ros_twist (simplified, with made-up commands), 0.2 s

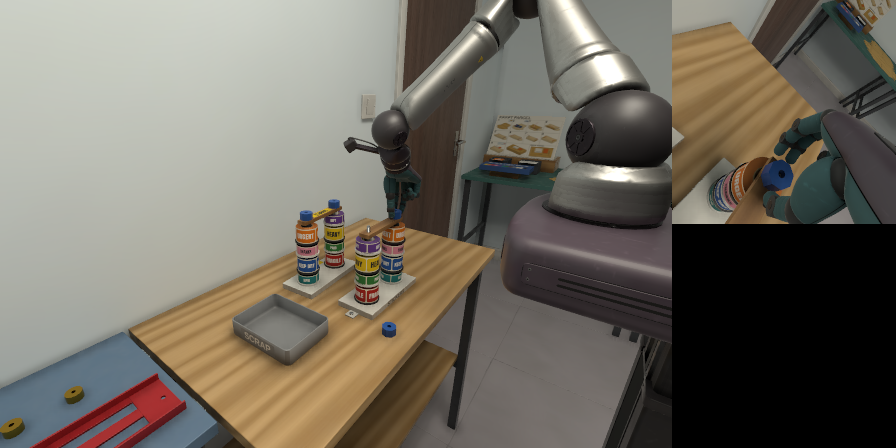R 461 -132 1011, 0 0 -100, 21 -98 0, 38, tips 14 20 124, 24 74 125, 6 73 125, -10 41 66, -21 39 60. Base. Camera 61 599 1283, 59 -73 -35, -78 -63 0

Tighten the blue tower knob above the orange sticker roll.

twist: {linear: {x: -0.003, y: -0.001, z: 0.000}, angular: {x: -0.02, y: 0.00, z: 1.99}}
gripper: {position: 0.039}
thumb: {thumb_x: 0.000, thumb_y: 0.000, thumb_z: 0.000}
index: {index_x: 0.000, index_y: 0.000, index_z: 0.000}
middle: {middle_x: 0.000, middle_y: 0.000, middle_z: 0.000}
ring: {ring_x: 0.000, ring_y: 0.000, ring_z: 0.000}
little: {little_x: 0.000, little_y: 0.000, little_z: 0.000}
cmd_vel: {linear: {x: 0.000, y: 0.000}, angular: {z: 0.00}}
